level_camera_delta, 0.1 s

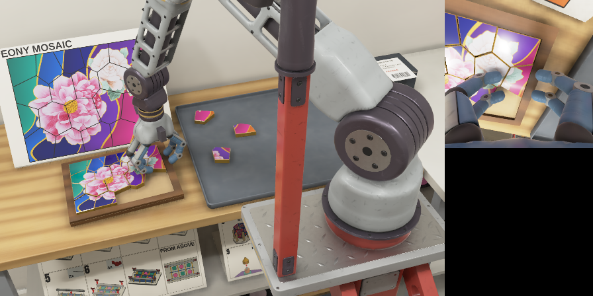R -194 879 1032, -1 100 0, 83 1 55, 51, tips 18 -33 132, 18 34 134, -18 28 132, -18 -32 132. Base. Camera 903, -2 63 78, 100 4 0

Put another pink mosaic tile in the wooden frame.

R500501500500500500503t500498502i500500500m500505501r500499500 B500500500
